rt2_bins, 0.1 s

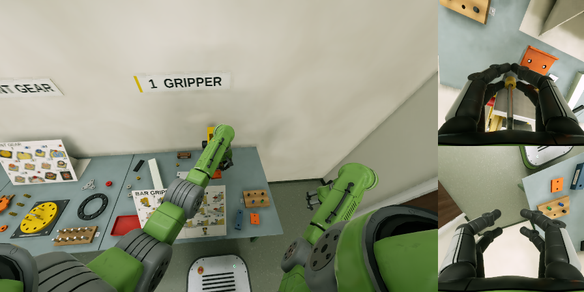R 300 -457 1020, 0 0 -100, 35 94 0, 32, tips 18 -24 147, 18 24 147, -18 24 147, -18 -24 146. L 563 -68 984, -1 0 -100, -34 94 0, 0, tips 18 6 146, 18 -7 146, -18 -18 146, -18 16 146. Base. Camera 111 -9 1681, 65 -6 -76, -9 -100 0

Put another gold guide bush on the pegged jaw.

0 128 128 128 128 128 128 191 128 128 128 128 128 128 128 128 128 128 128 128 128 128 128 128 128 128 255 128 129 128 128 127 129 128 128 128 128 128 128 128 128 128
